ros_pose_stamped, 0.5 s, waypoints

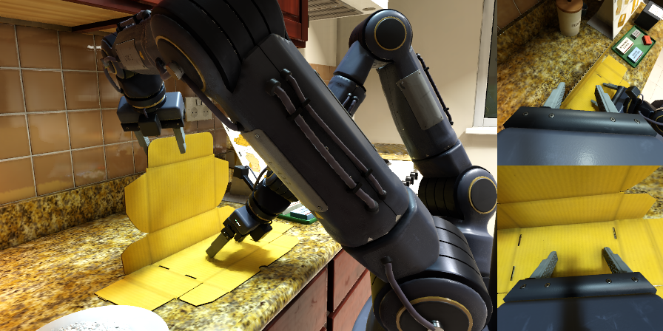R 482 -4 18, 69 -2 -72, -3 -100 0, 90. L 561 85 238, 30 -57 -77, -85 -52 6, 58. Base. Camera 5 635 341, 54 -82 -19, -84 -54 -2
right_pose: {position: {x: 0.4817, y: -0.0043, z: 0.0181}, orientation: {x: 0.928, y: -0.015, z: 0.373, w: 0.006}}
right_gripper: {position: 0.0900}
left_pose: {position: {x: 0.5612, y: 0.0851, z: 0.2376}, orientation: {x: 0.825, y: -0.451, z: 0.283, w: 0.188}}
left_gripper: {position: 0.0580}
base: {forward: 0.0000, left: 0.0000, turn_left: 0.000}

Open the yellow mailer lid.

right_pose: {position: {x: 0.4799, y: -0.0033, z: 0.0058}, orientation: {x: 0.933, y: -0.003, z: 0.359, w: 0.002}}
right_gripper: {position: 0.0897}
left_pose: {position: {x: 0.4768, y: 0.0891, z: 0.2203}, orientation: {x: 0.801, y: -0.547, z: 0.240, w: 0.047}}
left_gripper: {position: 0.0454}
base: {forward: 0.0001, left: 0.0000, turn_left: 0.000}
